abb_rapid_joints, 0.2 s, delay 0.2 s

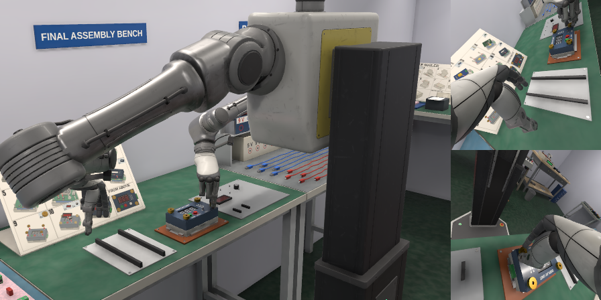R joints 57 41 -84 117 91 -57 -60, 388 -40 875, 0 0 -100, -74 67 0, 4, tips 16 36 134, 17 65 135, 7 47 71, -11 45 62. L joints 8 73 -40 128 55 -40 2, 461 313 914, 0 0 -100, -64 77 0, 84, tips 11 -1 133, 26 -101 135, 7 -101 135, -11 -43 71. Torso joints 845. Base. Camera -497 899 1418, 64 -72 -28, -75 -66 0
T_ROB_R: MoveAbsJ [56.8,41.1,-84.2,117.3,91.3,-56.9,-60.2], vmax, fine, tool0;
T_ROB_R: g_MoveTo 4.4;
T_ROB_R: Set_thumb [16.1,35.7,134.0];
T_ROB_R: Set_index [17.0,65.4,135.0];
T_ROB_R: Set_middle [7.2,47.2,70.7];
T_ROB_R: Set_ring [-10.7,44.8,61.9];
T_ROB_L: MoveAbsJ [8.1,72.9,-39.7,128.0,55.3,-40.2,1.8], vmax, fine, tool0;
T_ROB_L: g_MoveTo 83.6;
T_ROB_L: Set_thumb [10.5,-1.1,133.4];
T_ROB_L: Set_index [26.1,-100.9,135.2];
T_ROB_L: Set_middle [7.3,-100.9,135.3];
T_ROB_L: Set_ring [-10.7,-43.3,71.4];
Set_torso [845.1];
Set_base [0.0,0.0,0.0];

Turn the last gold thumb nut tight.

T_ROB_R: MoveAbsJ [61.3,35.5,-85.5,112.1,99.5,-68.4,-80.5], vmax, fine, tool0;
T_ROB_R: g_MoveTo 5.8;
T_ROB_R: Set_thumb [16.1,34.7,134.0];
T_ROB_R: Set_index [17.0,66.4,135.0];
T_ROB_R: Set_middle [7.2,47.2,72.4];
T_ROB_R: Set_ring [-10.7,44.6,63.6];
T_ROB_L: MoveAbsJ [8.1,73.0,-39.7,127.9,55.4,-40.2,1.8], vmax, fine, tool0;
T_ROB_L: g_MoveTo 84.0;
T_ROB_L: Set_thumb [10.7,-1.2,133.5];
T_ROB_L: Set_index [26.0,-100.6,135.2];
T_ROB_L: Set_middle [7.3,-101.1,135.3];
T_ROB_L: Set_ring [-10.7,-43.3,71.5];
